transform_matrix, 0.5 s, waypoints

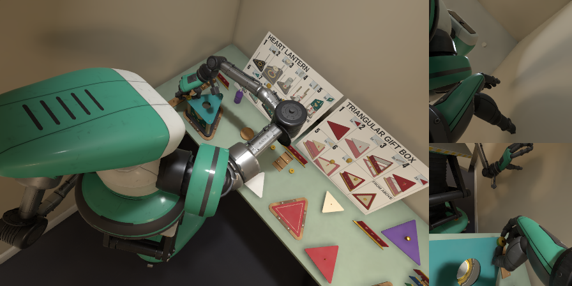R 426 -46 129, 0 0 -100, -35 94 0, 13, tips 17 28 107, 17 67 108, 7 44 74, -10 40 66, -21 40 59. L 223 305 240, 53 65 54, 3 62 -78, 96, tips 15 12 123, 21 -106 124, 4 -106 125, -13 -107 122, -28 -104 102. Base. Camera -99 -195 945, 40 0 -92, 22 -97 10
right matrix: -0.937 -0.349 -0.004 0.426 -0.349 0.937 -0.001 -0.046 0.004 0.000 -1.000 0.129; gripper: 0.013; thumb: 0.017 0.028 0.107; index: 0.017 0.067 0.108; middle: 0.007 0.044 0.074; ring: -0.010 0.040 0.066; little: -0.021 0.040 0.059
left matrix: 0.847 0.030 0.531 0.223 -0.431 0.623 0.653 0.305 -0.311 -0.782 0.541 0.240; gripper: 0.096; thumb: 0.015 0.012 0.123; index: 0.021 -0.106 0.124; middle: 0.004 -0.106 0.125; ring: -0.013 -0.107 0.122; little: -0.028 -0.104 0.102
base: 0.000 0.000 0.000

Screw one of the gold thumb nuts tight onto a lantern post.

right matrix: -0.937 -0.349 -0.010 0.426 -0.349 0.937 -0.007 -0.046 0.012 -0.003 -1.000 0.129; gripper: 0.000; thumb: 0.019 0.045 0.098; index: 0.021 0.047 0.099; middle: 0.007 0.044 0.071; ring: -0.009 0.040 0.063; little: -0.021 0.039 0.056
left matrix: 0.847 0.030 0.531 0.223 -0.431 0.623 0.653 0.304 -0.311 -0.782 0.541 0.240
